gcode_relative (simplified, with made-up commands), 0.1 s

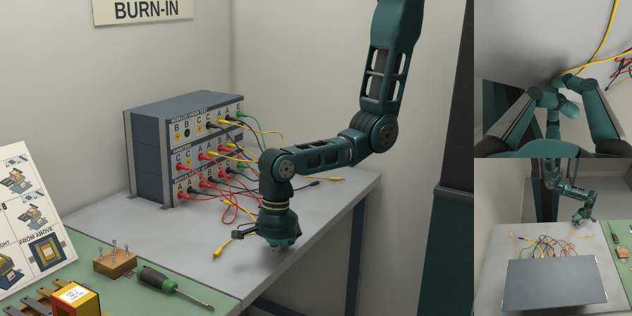R 240 206 860, 19 -52 -84, 28 -79 55, 11, tips 0 30 106, 6 3 147, -5 3 146. Base. Camera -256 1079 1441, 55 -77 -34, -82 -58 -1

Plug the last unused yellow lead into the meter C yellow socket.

G91 G1 X-0.6 Y10.2 Z0.0 A0.0 B0.0 C-1.5 S19.2
